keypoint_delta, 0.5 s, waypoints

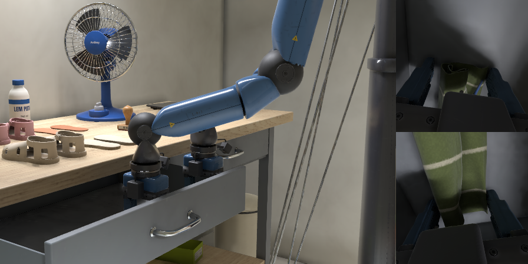R 16 414 1319, 0 100 0, -83 0 56, 71. L -114 414 1125, 0 100 0, -83 0 56, 78. Base. Camera 1124, 0 17 99, 100 -1 0

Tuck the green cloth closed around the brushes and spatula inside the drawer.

R500499500471501519528501481 L500499500535501476465500524 B500500500
